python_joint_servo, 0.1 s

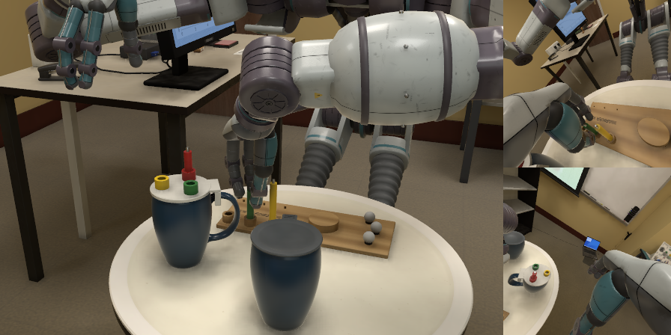R joints 98 58 -37 130 -117 103 -126, 646 -253 279, 0 0 -100, 100 0 0, 119, tips 21 -13 152, 30 130 154, 6 130 155. L joints 123 32 -95 107 120 -68 -68, 574 -45 72, 0 1 -100, 70 71 1, 24, tips 22 -36 153, 34 -81 154, 9 -80 154. Torso joints 280. Camera 1346 269 474, -85 -35 -40, -38 93 1
right.servo_j([1.717, 1.011, -0.638, 2.268, -2.040, 1.793, -2.204])
right.gripper.move(0.119)
right.move_thumb(0.021, -0.013, 0.152)
right.move_index(0.030, 0.130, 0.154)
right.move_middle(0.006, 0.130, 0.155)
left.servo_j([2.153, 0.560, -1.666, 1.865, 2.087, -1.179, -1.188])
left.gripper.move(0.024)
left.move_thumb(0.022, -0.036, 0.153)
left.move_index(0.034, -0.081, 0.154)
left.move_middle(0.009, -0.080, 0.154)
torso.move(0.280)

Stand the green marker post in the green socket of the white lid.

left.servo_j([2.150, 0.559, -1.669, 1.863, 2.082, -1.175, -1.191])
left.move_thumb(0.022, -0.036, 0.154)
left.move_index(0.034, -0.081, 0.155)
